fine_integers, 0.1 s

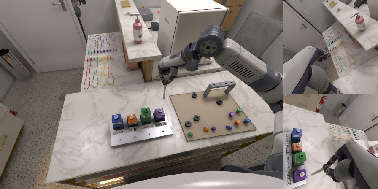R 484 -196 306, -1 -1 -100, 65 76 -1, 0, tips 15 37 124, 16 56 126, 7 44 64, -10 42 57, -22 41 52. L 620 80 560, 0 0 -100, -100 0 0, 96, tips 15 12 123, 21 -106 124, 4 -106 125, -13 -107 122, -28 -104 102. Base. Camera 125 -16 688, 62 -13 -77, -20 -98 0
48363,-19639,30586,-10795,-29471,158,0,1533,3716,12417,1602,5583,12588,679,4444,6420,-973,4235,5711,-2171,4123,5241,61966,8044,55983,-22217,22206,8,9600,1510,1198,12309,2107,-10565,12424,400,-10619,12530,-1251,-10689,12154,-2812,-10438,10221,0,0,0

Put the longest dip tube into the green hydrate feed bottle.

47233,-14292,30786,-10782,-29469,124,0,1682,4499,12166,1722,4841,12353,678,4439,6400,-979,4250,5681,-2093,4040,5323,61971,8054,55975,-22223,22204,-4,9600,1510,1198,12309,2107,-10565,12424,400,-10619,12530,-1251,-10689,12154,-2812,-10438,10221,1,-10,2
